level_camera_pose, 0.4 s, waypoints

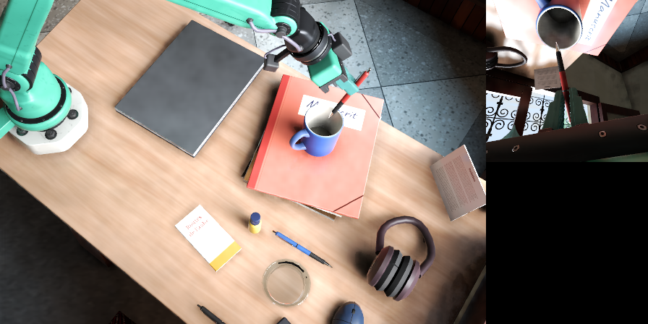R 202 776 526, 63 78 -6, -12 16 98, 10. Camera 1724, 1 90 43, 100 -1 0
R550694381563578494488516598010

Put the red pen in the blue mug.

R548706380562578494489516598000
